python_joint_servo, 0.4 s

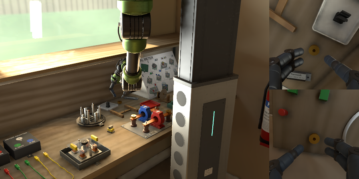R joints 45 36 59 -38 -100 -82, 449 -683 63, 4 0 -100, 85 53 4, 42, tips 0 -30 146, 12 29 147, -12 29 147. L joints -23 29 70 -34 -84 -113, 636 44 61, -4 -4 -100, 70 71 -5, 42, tips 0 30 145, 12 -29 147, -12 -29 147. Torso joints 623. Base. Camera -910 766 702, 83 -45 -33, -48 -88 -1
right.servo_j([0.793, 0.624, 1.023, -0.659, -1.747, -1.427])
right.gripper.move(0.042)
right.move_thumb(0.000, -0.030, 0.146)
right.move_index(0.012, 0.029, 0.147)
right.move_middle(-0.012, 0.029, 0.147)
left.servo_j([-0.401, 0.498, 1.230, -0.596, -1.474, -1.964])
left.gripper.move(0.042)
left.move_thumb(0.000, 0.030, 0.145)
left.move_index(0.012, -0.029, 0.147)
left.move_middle(-0.012, -0.029, 0.147)
torso.move(0.623)
base.move(0.000, 0.000, 0.000)

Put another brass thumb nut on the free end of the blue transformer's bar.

right.servo_j([0.792, 0.642, 0.992, -0.642, -1.718, -1.480])
right.move_thumb(0.000, -0.031, 0.146)
left.move_thumb(0.000, 0.029, 0.145)
left.move_index(0.012, -0.030, 0.147)
